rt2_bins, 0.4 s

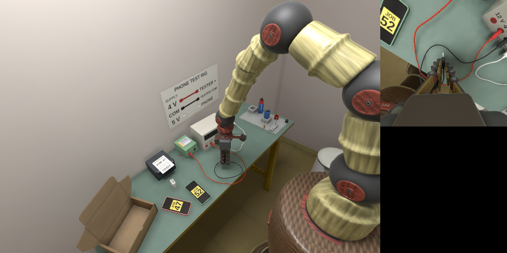R 463 -178 69, 2 0 -100, 34 -94 0, 8. Base. Camera 203 426 844, 46 -63 -63, -86 -49 -14

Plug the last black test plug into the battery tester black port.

0 198 121 128 129 128 43 246 128 128 128
